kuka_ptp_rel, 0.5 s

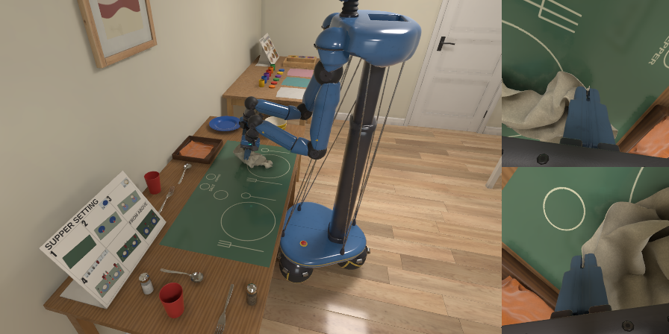R joints -26 13 97 -4 -101 -36, 506 -31 878, 17 0 -99, -85 50 -15, 2. L joints -7 -5 117 3 -97 -67, 446 159 871, 24 -9 -97, 94 27 21, 2. Torso joints 704. Base. Camera 70 1452 1719, 22 -80 -56, -97 -26 -1

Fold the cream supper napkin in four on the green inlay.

R: PTP_REL {A1 0.27, A2 -1.07, A3 4.98, A4 -1.83, A5 -1.69, A6 -6.75}
R: GRIP(5.6)
L: PTP_REL {A1 -0.21, A2 1.10, A3 2.73, A4 -1.05, A5 -1.84, A6 -2.53}
L: GRIP(0.0)
